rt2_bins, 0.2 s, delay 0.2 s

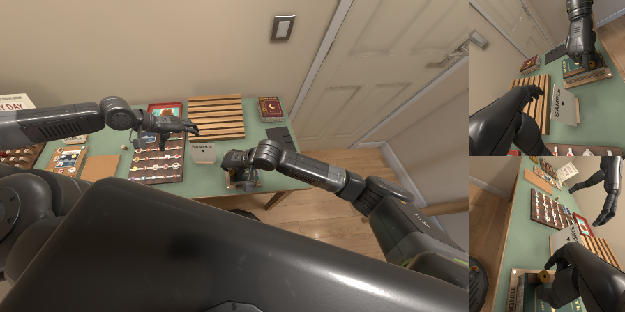R 280 97 79, 1 -1 -100, 11 99 0, 19, tips 14 23 124, 15 71 125, 7 43 68, -10 40 60, -21 40 54. L 308 313 165, 0 -1 -100, -72 69 -1, 96, tips 15 23 116, 22 -117 117, 4 -117 119, -13 -118 115, -28 -113 96. Base. Head 17 62. Camera 52 21 669, 45 14 -88, 29 -96 0

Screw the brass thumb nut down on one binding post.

0 128 128 128 127 128 206 199 128 128 128 128 128 128 128 128 128 128 128 128 128 128 129 128 128 128 128 128 128 0 128 128 128 128 128 128 128 128 128 128 128 128 128 128 128 128 128 128 128 128
